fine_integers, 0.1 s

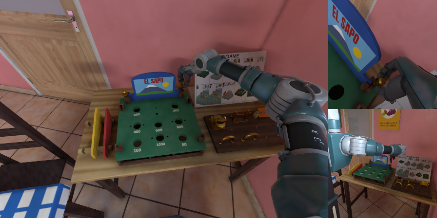R 720 -204 156, 1 1 -100, 94 33 1, 15, tips 15 31 124, 23 61 125, 6 61 125, -10 43 56, -22 42 51. Base. Head -8 50. Camera 131 -15 672, 63 -9 -77, -14 -99 0
72022,-20389,15624,18155,25634,128,1519,1488,3097,12418,2330,6125,12531,581,6107,12543,-1005,4274,5552,-2195,4181,5067,0,0,0,-1394,8722

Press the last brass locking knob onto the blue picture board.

71874,-20325,15331,17934,25327,743,21,1453,4190,12121,2256,5679,12407,638,5450,12341,-1059,4227,5598,-2120,4094,5148,-23,-9,2,-1400,8722
